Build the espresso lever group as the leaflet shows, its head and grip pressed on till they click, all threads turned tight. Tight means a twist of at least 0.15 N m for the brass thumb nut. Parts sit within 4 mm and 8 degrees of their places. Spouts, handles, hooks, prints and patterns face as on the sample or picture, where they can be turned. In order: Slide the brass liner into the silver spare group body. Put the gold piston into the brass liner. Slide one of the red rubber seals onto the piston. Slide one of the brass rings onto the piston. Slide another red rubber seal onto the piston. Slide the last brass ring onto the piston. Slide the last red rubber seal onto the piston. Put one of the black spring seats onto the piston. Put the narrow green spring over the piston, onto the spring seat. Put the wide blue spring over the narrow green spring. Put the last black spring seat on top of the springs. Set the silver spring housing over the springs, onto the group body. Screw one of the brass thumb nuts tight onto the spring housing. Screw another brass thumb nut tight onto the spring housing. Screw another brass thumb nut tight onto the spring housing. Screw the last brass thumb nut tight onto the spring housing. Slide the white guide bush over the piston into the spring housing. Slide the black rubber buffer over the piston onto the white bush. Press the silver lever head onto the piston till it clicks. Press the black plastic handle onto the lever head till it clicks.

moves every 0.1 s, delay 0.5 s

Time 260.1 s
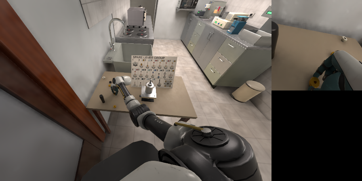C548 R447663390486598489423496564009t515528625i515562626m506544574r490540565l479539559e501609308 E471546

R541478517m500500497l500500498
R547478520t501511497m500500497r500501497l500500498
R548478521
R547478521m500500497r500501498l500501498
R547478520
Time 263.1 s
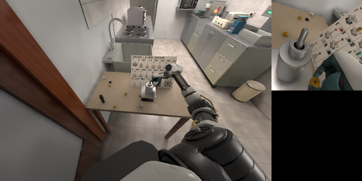C548 R537639395486598489423497563009t515530625i516563626m506545562r489543556l478542551e576598308 E471546

R499507498t502511497i501489497
hold
hold
R501499499
hold
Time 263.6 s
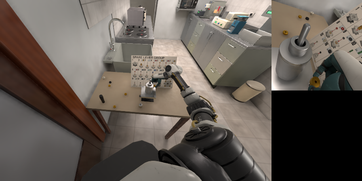C548 R537641395486598489423496563009t515530624i516562626m506545562r489543556l478542551e575599308 E471546

R502499498t500505499i500494499
R505498495t500499500i500499500
R510497497t500497500i500502500
R516498504
R512498512t500499500
R497498516
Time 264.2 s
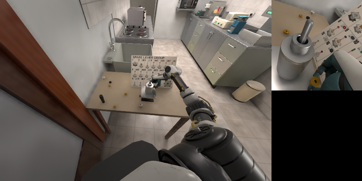C548 R537643395486598489423496563009t516530624i515563626m506545562r489543556l478542551e574600308 E471546

R480498505i500498499m500500501r500499501l500500501
R471497485t499500500m500499505r500498504l500498504
R480498471t499500500m500499504r500499503l500499503
R497498469t505505500
R517498487t504506499m500500502r500500502l501500502
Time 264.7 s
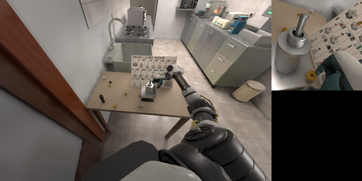C548 R541643396486598489423496563014t516528624i515568626m506545562r489543556l478542551e574598309 E471546

R528498513t501502500i500499500m500500502
R520499527m500500507r501497504l501498504
R504499529t499500500i499494499r501498504
R483500511i500491498r500499503
R470498486i500498499r500500502l500500502
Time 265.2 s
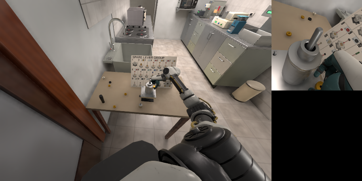C548 R534643391487598489423497563013t515527625i515566626m506544566r490542559l478541554e577601304 E471546

R479497469m500500501
R497497468r500500502
R516498487t506507500
R528499513t502502500
R519499527t501500500
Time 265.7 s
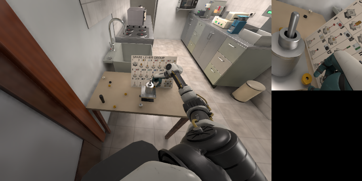C548 R538643399486598488423496563010t515529624i515565625m507543573r490540564l478539558e570600311 E471546

R504499530t499499500i499495500
R484500510i500492499
R471498485i499498500
R479497469i499500500
R496497468t506504500i500501500
